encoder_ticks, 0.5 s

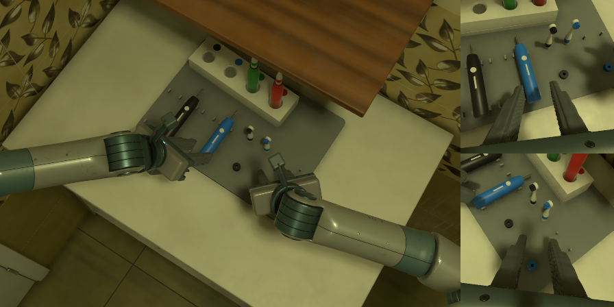R joints 73 53 -76 128 52 -80 -119, 619 -227 925, 55 11 -83, 21 -98 2, 34. L joints 92 22 -102 98 -105 47 42, 678 -68 909, 32 -48 -82, -69 -71 15, 40. Torso joints 664. Base. Camera 234 -137 2109, 34 0 -94, -1 -100 0
2883,2654,1185,3504,2639,1133,697,34,3097,2295,890,3164,850,2577,2529,40,664,0,0,2048

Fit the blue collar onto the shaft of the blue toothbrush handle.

2852,2702,1173,3520,2668,1202,611,34,3123,2201,856,3118,791,2699,2673,40,664,0,0,2048
